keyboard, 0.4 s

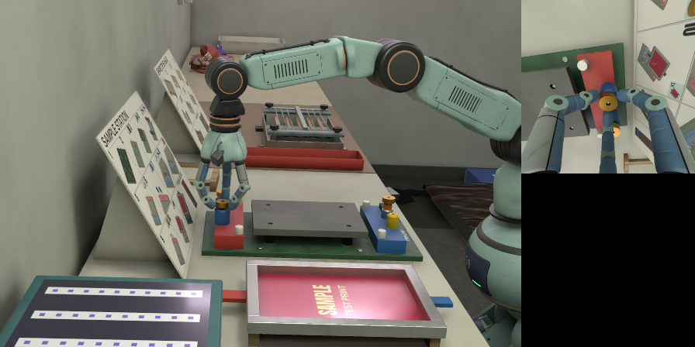R -55 472 1306, 0 100 0, -82 0 58, 31, tips 0 -24 146, 20 12 146, -20 12 146. Base. Camera 561, 1 30 95, 100 -5 0

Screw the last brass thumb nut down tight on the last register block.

> q49
